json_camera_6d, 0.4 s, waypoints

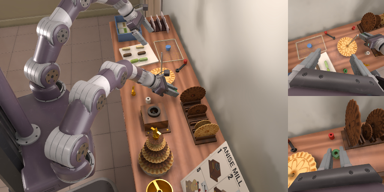R 153 -20 1356, 79 33 52, 15 72 -68, 24. L 16 -303 1388, 59 63 50, -32 75 -58, 94. Base. Camera 1035, -3 -68 -73
{"right": {"position": [0.153, -0.020, 1.356], "rotation": [0.599, -0.610, -0.519, 0.150, 0.722, -0.675], "gripper": 0.024}, "left": {"position": [0.016, -0.303, 1.388], "rotation": [0.739, -0.186, -0.648, -0.317, 0.752, -0.578], "gripper": 0.094}, "base": [0.000, 0.000, 0.000]}

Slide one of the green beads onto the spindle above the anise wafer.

{"right": {"position": [0.171, -0.101, 1.333], "rotation": [0.577, -0.683, -0.448, 0.306, 0.689, -0.657], "gripper": 0.014}, "left": {"position": [0.016, -0.303, 1.388], "rotation": [0.739, -0.186, -0.647, -0.316, 0.753, -0.577], "gripper": 0.094}, "base": [0.000, 0.000, 0.000]}
